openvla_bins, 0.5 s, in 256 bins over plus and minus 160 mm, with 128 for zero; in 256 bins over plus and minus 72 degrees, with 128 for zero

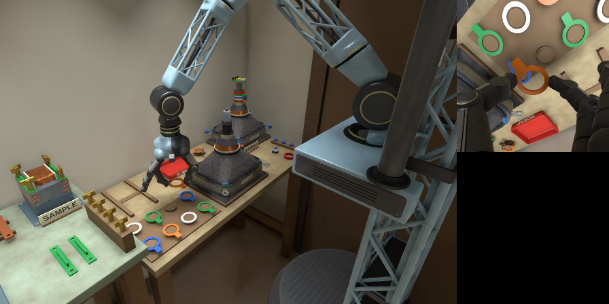R -178 95 970, 1 88 48, -99 7 -10, 46, tips 0 -36 176, 30 103 173, 0 33 178, -30 104 173. Camera 646, -1 -88 -48

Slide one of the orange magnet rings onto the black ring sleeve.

171 46 122 128 128 128 52 128 128 128 128 124 129 128 128 128 128 128 128
